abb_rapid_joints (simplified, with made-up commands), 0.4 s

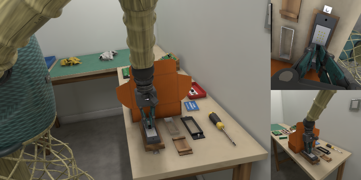R joints 124 22 35 126 -82 -40 -4, 561 -87 63, 0 1 -100, -100 3 0, 12. Torso joints 657. Camera 456 -809 549, 9 90 -42, 98 -15 -12
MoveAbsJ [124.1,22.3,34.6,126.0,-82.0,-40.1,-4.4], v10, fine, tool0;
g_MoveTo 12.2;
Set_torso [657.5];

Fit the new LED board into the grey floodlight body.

MoveAbsJ [123.8,22.1,34.3,125.9,-82.6,-39.7,-4.0], v20, fine, tool0;
g_MoveTo 8.5;
